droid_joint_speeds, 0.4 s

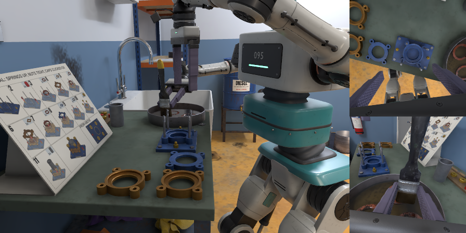R joints 106 129 -115 125 -46 47 -69, 350 -359 73, 66 62 -42, 67 -74 -3, 50. L joints 118 2 -85 84 -63 98 -95, 369 -62 203, 0 0 -100, 0 -100 0, 128. Torso joints 303. Base. Camera 648 726 331, -28 -92 -27, -95 30 -2

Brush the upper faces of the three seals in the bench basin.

[-0.11, 0.33, -0.03, 0.40, -0.19, -0.15, -0.08, 0.69, -0.01, -0.02, -0.01, -0.02, -0.01, 0.00, -0.01, 0.00, 0.003, 0.000, 0.000, 0.000]
